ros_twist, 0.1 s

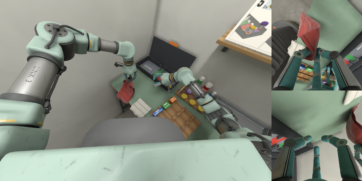R 560 -184 905, 40 53 -75, 4 80 59, 32, tips 0 -24 146, 20 12 146, -21 12 147. L 550 6 968, 4 -4 -100, 98 17 3, 0, tips 0 6 147, 8 -7 148, -5 -2 147. Base. Head -3 56. Camera 98 -5 1492, 55 -3 -83, -5 -100 0

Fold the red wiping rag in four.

right_twist: {linear: {x: 0.000, y: 0.000, z: 0.000}, angular: {x: 0.00, y: 0.00, z: 0.00}}
right_gripper: {position: 0.032}
right_thumb: {thumb_x: 0.000, thumb_y: 0.000, thumb_z: 0.000}
right_index: {index_x: 0.000, index_y: 0.000, index_z: 0.000}
right_middle: {middle_x: 0.000, middle_y: 0.000, middle_z: 0.000}
left_twist: {linear: {x: 0.000, y: 0.000, z: 0.000}, angular: {x: 0.00, y: 0.00, z: 0.00}}
left_gripper: {position: 0.040}
left_thumb: {thumb_x: 0.000, thumb_y: 0.000, thumb_z: 0.000}
left_index: {index_x: 0.000, index_y: 0.000, index_z: 0.000}
left_middle: {middle_x: 0.000, middle_y: 0.000, middle_z: 0.000}
cmd_vel: {linear: {x: 0.000, y: 0.000}, angular: {z: 0.00}}
head: {pan: 0.00, tilt: 0.00}
